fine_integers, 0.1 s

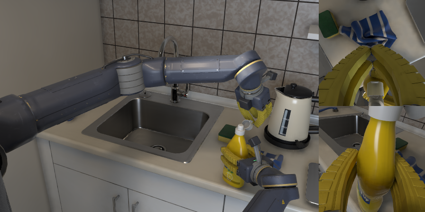R 753 266 1021, 10 98 -18, 100 -10 0, 47. L 846 275 1111, 42 14 -90, 31 -95 0, 0. Camera 170 -430 1642, 37 81 -46, 91 -41 0
75290,26561,102122,-14162,-12863,-11877,4674,84574,27453,111115,-29515,-4667,-6871,0

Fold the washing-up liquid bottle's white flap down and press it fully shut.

75290,26566,102118,-14167,-12862,-11891,4458,83870,27114,109515,-29672,-4476,-6867,22
